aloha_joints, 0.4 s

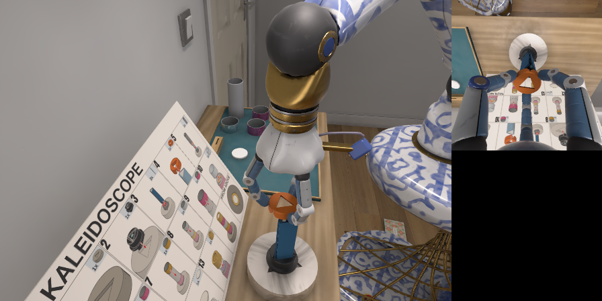R joints -51 38 26 68 -16 77 -7, 281 504 1014, 0 0 -100, 12 99 0, 43, tips 0 -28 146, 26 16 146, -26 15 146. Torso joints 499. Base. Camera 158 806 1364, 49 -63 -61, -81 -58 -5
[-0.892, 0.663, 0.457, 1.195, -0.279, 1.341, -0.123, 0.30, 0.000, -0.028, 0.146, 0.026, 0.016, 0.146, -0.026, 0.015, 0.146, 0.499, 0.000, 0.000, 0.000]

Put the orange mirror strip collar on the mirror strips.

[-0.897, 0.661, 0.459, 1.203, -0.280, 1.336, -0.123, 0.20, 0.000, -0.018, 0.143, 0.014, 0.008, 0.142, -0.014, 0.007, 0.141, 0.498, 0.000, 0.000, 0.000]
